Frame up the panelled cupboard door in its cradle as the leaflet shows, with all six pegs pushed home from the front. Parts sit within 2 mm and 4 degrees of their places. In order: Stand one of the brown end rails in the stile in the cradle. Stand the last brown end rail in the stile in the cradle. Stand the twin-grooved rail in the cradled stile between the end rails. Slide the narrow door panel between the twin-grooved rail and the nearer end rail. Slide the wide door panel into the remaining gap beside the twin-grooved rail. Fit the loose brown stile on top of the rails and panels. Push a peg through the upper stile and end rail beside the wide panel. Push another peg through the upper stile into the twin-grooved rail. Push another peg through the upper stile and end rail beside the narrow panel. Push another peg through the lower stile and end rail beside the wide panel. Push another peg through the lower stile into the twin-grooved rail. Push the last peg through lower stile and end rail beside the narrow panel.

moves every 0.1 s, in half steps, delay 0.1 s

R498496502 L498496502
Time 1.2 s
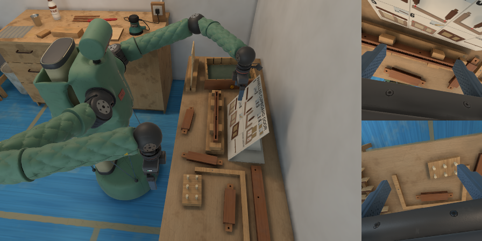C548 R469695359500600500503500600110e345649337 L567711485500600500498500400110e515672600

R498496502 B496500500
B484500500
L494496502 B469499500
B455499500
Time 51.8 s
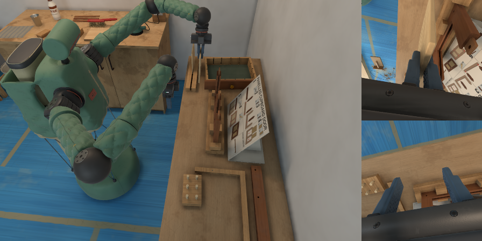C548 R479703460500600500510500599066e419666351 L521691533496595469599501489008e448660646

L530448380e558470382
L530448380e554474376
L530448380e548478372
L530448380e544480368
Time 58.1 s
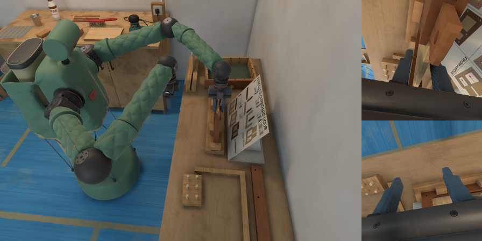C548 R479703460500600500510500599066e419665351 L540724464497595468599500489030e473671589

hold
L498466502
L496434506
L486412518
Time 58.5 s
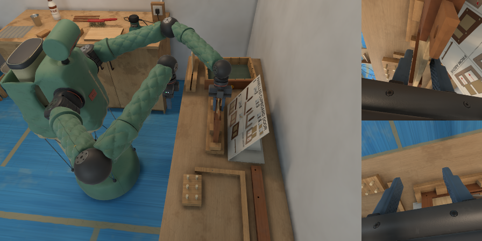C548 R479704460500600500510500599066e419665351 L540718464497595468599500489030e473668589

L472418538
L452444572e482478564
L436470600e476486598
L428488618e470496618
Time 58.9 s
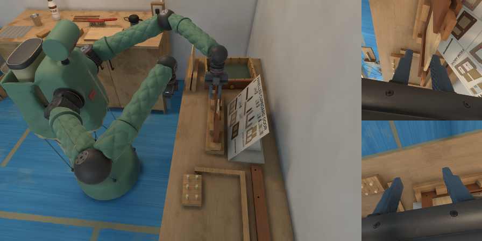C548 R479703460500600500510500600066e419665351 L531707476497595468599500490030e468661603

L424494618e466502616
L424498616e462508614
L424500616e456512612
L424500614502502502500e452514608
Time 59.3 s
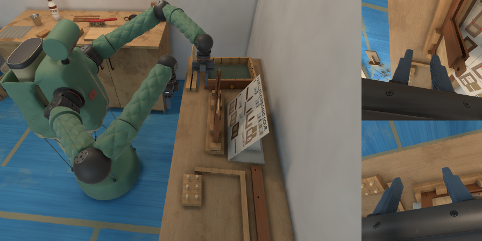C548 R479703460500600500510500599066e419666351 L516706500497595468599499490030e458660629

L424502616e448516604
L424500618504500502500e442514602
R500498508500502500500 L424500620506500500500e438516598
R504498532500506500500 L426500616508500500500e436518592
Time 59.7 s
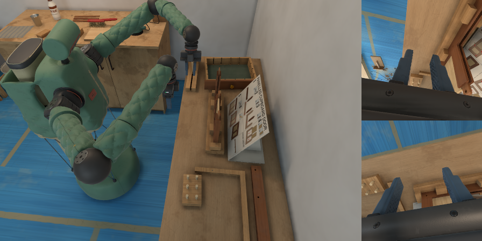C548 R479703461500600500511500599066e419666351 L501707523497595470599500489030e445662652

R510500560502510502500 L428500618508500500500e430520590
R516502588502516502500e562478564 L432500620508500502500e426522586
R520504608504522502500e572474580 L434502626508500502500e420526586
R520502622504526504500e576472592 L438500626508500500500e420530582
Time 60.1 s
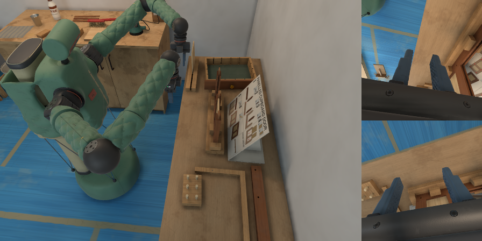C548 R482704476499600502521499598066e429661362 L488707547497597475599500490030e428666671

R522504628506528504500e580478600 L440500628510502500500e414534580
R522504630506532504500e576480604 L444500628510502500500e414538574
R522504630506534504500e572484608 L446500628510500500500e410542570
R524504630508536504500e566486610 L450500630510500500500e410546564
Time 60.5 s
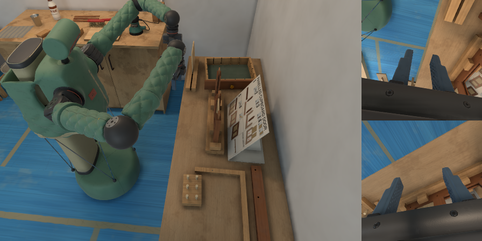C548 R487706503496600506542497591066e443655382 L477708574498598481599500489030e408673688

R524504632508538504500e560490610 L454498630510500500500e410548558
R524504630508540504500e556490612 L458498632510500500500e408550550
R524504630508540504478e550494614 L460498632510500500500
R524504626508540504500e544496612 L464498628510500500500
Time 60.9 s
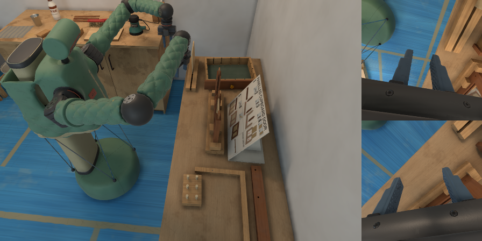C548 R493707530495599511565495576066e454651404 L468708601499599487599500489030e388683700

R524504626508540504500e540498614 L464498628512500500500
R524504626508540504500e536500616 L466498628510500498500
R524504628510540504500e532504620 L466498632510500498500
R524502628508540504500e526506620 L464498632510500500500
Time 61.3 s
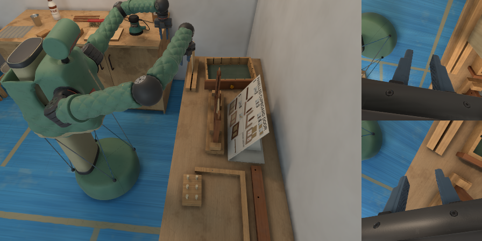C548 R497708554495598517582494557044e459650421 L462708625500600492599499489030e374692705

R526502626508540504500e522508624 L464498628510500500500
R526504628508540504500e518510628 L466498624508500500500
R526504618508536504500e512512622 L470498610506500500500
R520502594506528502500 L476496580
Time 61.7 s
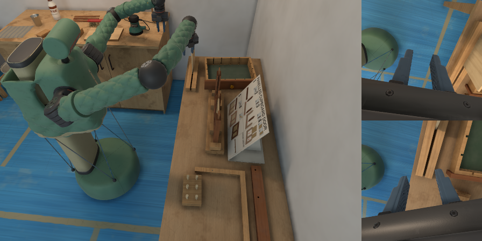C548 R503710581497597523595496531044e463649444 L455709651500600497599500489030e357704709

R512498560506518502500 L486496546504500500500
R508496538504512500500 L492494524
R508498534504512500500 L492494520
R506498540502512500500 L490496524
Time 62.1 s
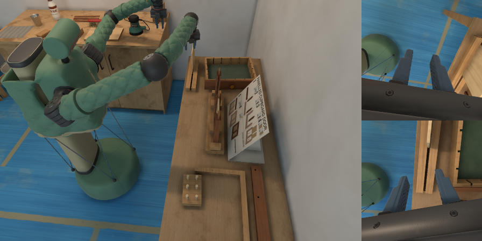C548 R506710595499597526598497518044e463651460 L453709662500600499599500489030e350709709

R506500546502512502500 L490498526502500498500
R514504572504518502500e498520588 L494498518e488490500
R520508602506524502500e492526620
R522514616506526502500e488536636
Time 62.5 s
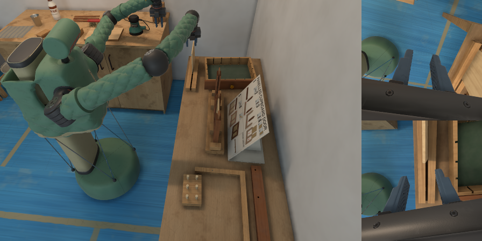C548 R509712610500596528600498505044e462652476 L451709666500600500599500489030e347709710

R520520604504524502500e488546628
R516530582504520502500e490550606
R510536558504514500500
R506524530502508500500
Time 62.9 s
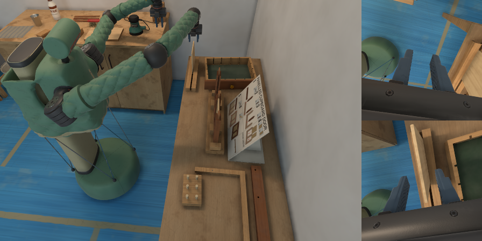C548 R513718628502595530600500491044e460659494 L452709666500600500599500489030e347708709

hold
hold
hold
R498498498
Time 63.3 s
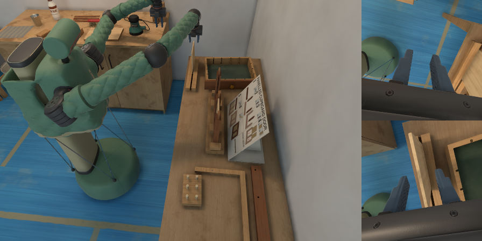C548 R513719630503595530599500490044e460660496 L452709665500600500599500489030e347708709

hold
hold
R498498498 L498496494
hold
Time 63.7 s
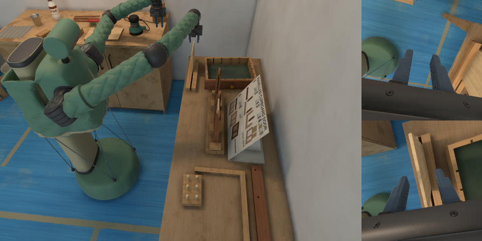C548 R514720630503595530599500490044e460660496 L452709666500600500599500489030e347708710

hold
hold
R498524498 L498496498
R498550498502502498500
R498570498e512544516
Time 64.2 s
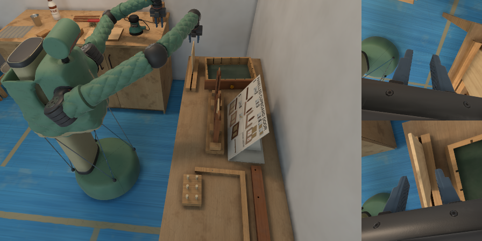C548 R514723630503595530599500490044e461663496 L452709665500600500599500489030e347708710

R498564498e508540516
R496558498e508542520
R496544496e506538518
R498520498
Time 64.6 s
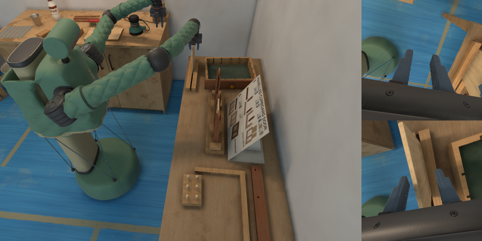C548 R514735630504595531599500489044e463667495 L452709665500600500599500489030e347708710

hold
hold
R498496496500500500460
R498496496500500500460
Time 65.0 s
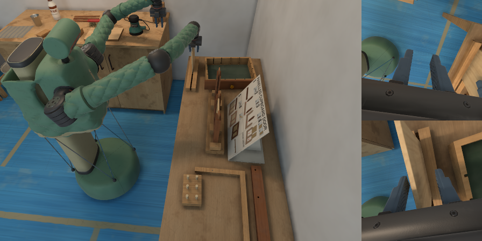C548 R514738630504595531599500489044e463668495 L452709665500600500599500489030e347708710

R498496498500500500460
R498496498500500500479
hold
hold
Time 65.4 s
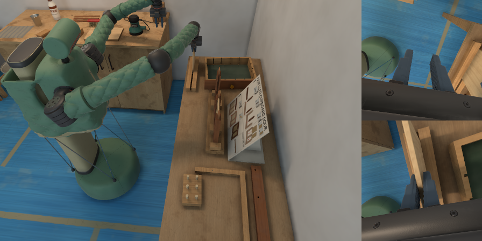C548 R514738630503595531599500489008e463668495 L452709665500600500599500489030e348708709

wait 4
R496494496
hold
hold
hold
R498482498
R498468498
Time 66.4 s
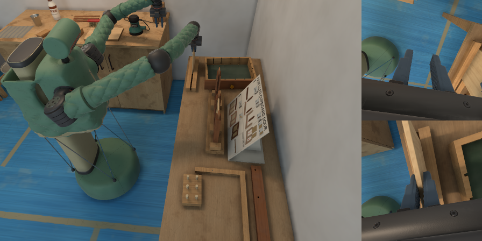C548 R513738630503595531599500489008e463667495 L452709665500600500599500489030e347708710

R498454498
R498442498
R498430498e488488520
R498420492e486480518
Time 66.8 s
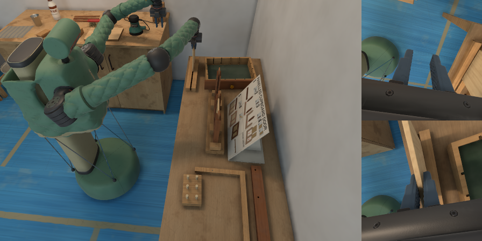C548 R514729630503595531599500489008e462663495 L452709665500600500599500489030e347708710

R502410474e490474500
R510404450e496472478
R522406416e504470448
R526418392e508474428
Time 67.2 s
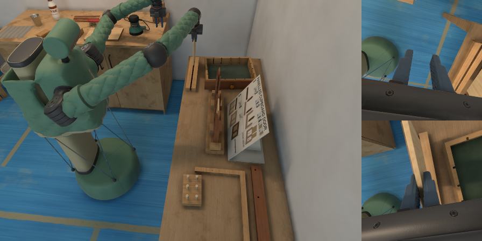C548 R515714625504595531599500489008e460656491 L452709665500600500599500489030e347708709

R530430378e510478416
R528436376e508482416
R528442378e506488418
R530446376e504492418
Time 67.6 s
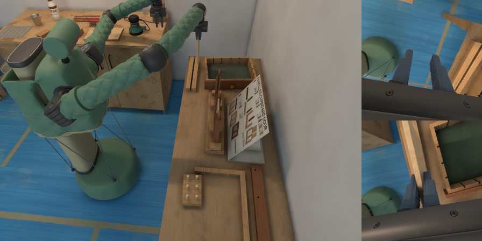C548 R520699602504595531599500489008e461648471 L452709665500600500599500489030e347708709

R532446372e502492418
R530446374e500494422
R530446372e498498422
R530448374e496500428
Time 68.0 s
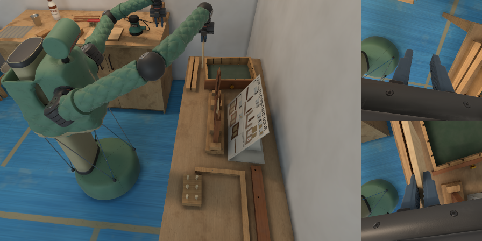C548 R527689577504595531599500489008e460644449 L452709665500600500599500489030e347708710

R530448374e494500432
R530446374e492502436
R530448374e492504442
R532448372e490504444
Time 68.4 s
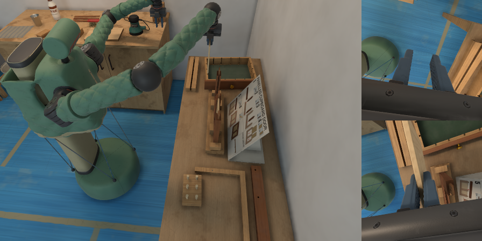C548 R534679551504595531599500489008e457642431 L452709665500600500599500489030e347708710

R530450374e490504450
R530452378e490506454
R526464390e494508462
R524476402e498512468
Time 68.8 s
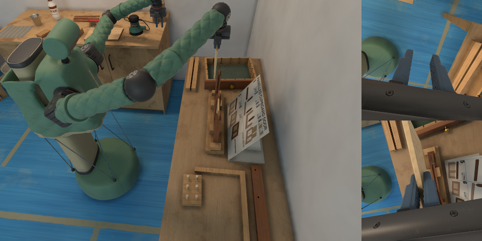C548 R541668523504595531599500489008e452642414 L452709665500600500599500489030e347709710

R516504428e504520476
R510526454e508524484
R504524478e510518498
hold
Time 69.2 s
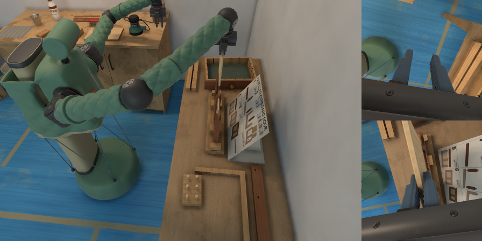C548 R545670510504595531599500489008e452644408 L452709665500600500599500489030e347709710

R496496498
hold
R496498496
R496508494502498500500
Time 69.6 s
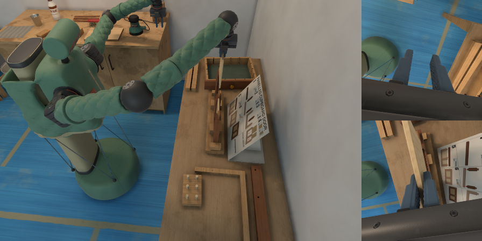C548 R545671510504595531599500489008e451645407 L452709665500600500599500489030e347708710

R496520494
R496528494
R496530498
R496528500
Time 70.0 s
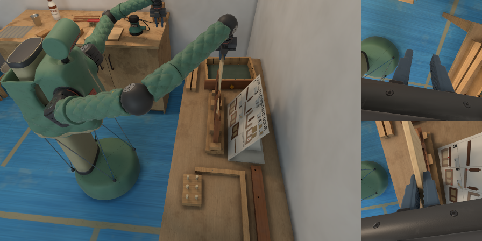C548 R545675509503595532599500490008e452647405 L452709665500600500599500489030e347708709

R496524500
R498522498
R498520496e510510510
R498520496
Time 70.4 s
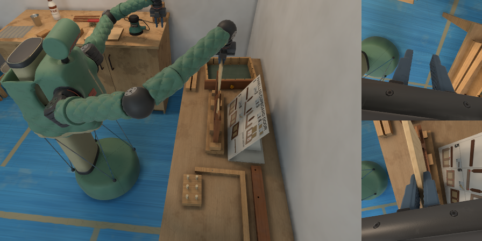C548 R544681509503595532599500490008e453650404 L452709665500600500599500489030e347708710

R496520498
R496514498 L498496498
hold
R498496496
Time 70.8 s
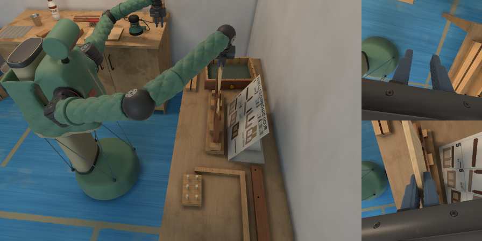C548 R544686509503595532599500490008e453651403 L452709665500600500599500489030e347708710

hold
R498500498
R498520498
R498544498
R498566496e516532500
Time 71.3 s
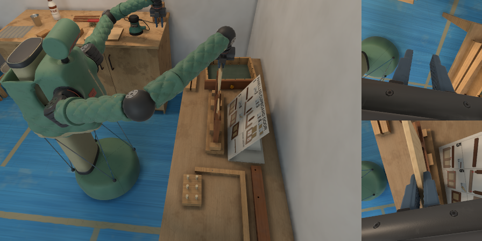C548 R545690509503595532599500490008e454653402 L452709665500600500599500489030e347708709

R498578498e516536500
R496582498e518540500
R496582498e520542502
R496574498e518536504
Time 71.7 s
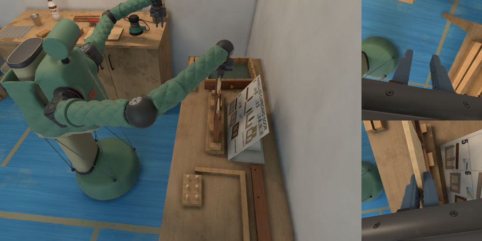C548 R545708509503595532599500490008e455659399 L452709665500600500599500489030e347709710

R498564498
R498550498
R498540498
R498528498
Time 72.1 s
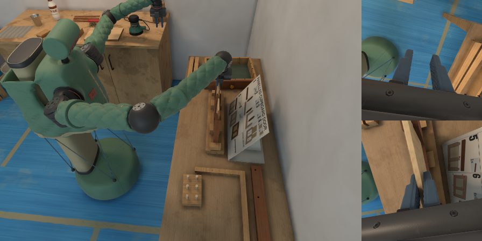C548 R545719509503595532599500490008e457664398 L452709665500600500599500489030e347709710

R498520498
R496514498
R496510498
hold
